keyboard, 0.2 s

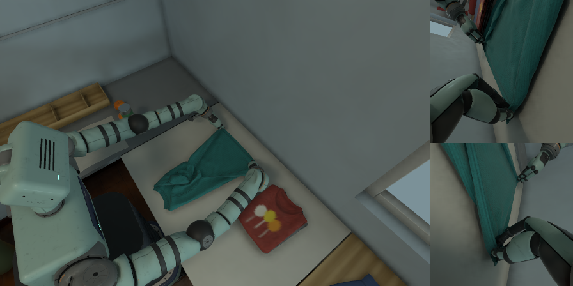R 172 956 483, 46 87 16, -32 0 95, 0, tips 14 37 104, 19 48 105, 3 37 105. L 1 955 742, 32 90 30, -70 0 72, 0, tips 12 -30 106, 15 -42 105, 5 -40 107. Base. Camera 980, -2 83 56, 100 3 0

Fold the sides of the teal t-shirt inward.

R> r2 w1 L> a1 r2 s1
